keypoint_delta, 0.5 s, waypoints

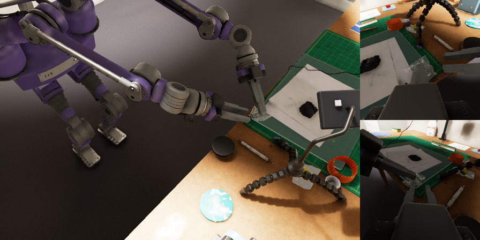R 198 722 542, 91 41 5, 6 0 -100, 22. L 259 732 573, 30 57 -76, -93 0 -36, 0. Camera 762, 0 81 59, 100 0 0

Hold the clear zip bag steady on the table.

R505525495499495511502495511 L500504500496502499504502502
